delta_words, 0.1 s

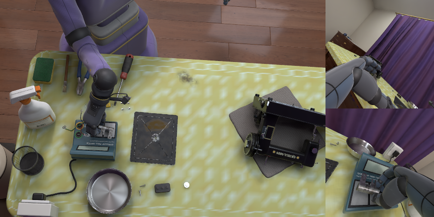R -131 1239 378, 5 100 -6, -53 -2 -85, 13, tips 17 25 106, 26 54 106, 7 54 106. L 277 1139 871, -52 4 -85, -82 22 52, 83, tips 17 11 104, 26 -92 107, 7 -92 107. Camera 1302, 7 94 34, 100 -7 0

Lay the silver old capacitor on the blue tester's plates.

R down 7 ccw 1 close 13t502508498i500495498m500498499 L right 0 tipaway 0
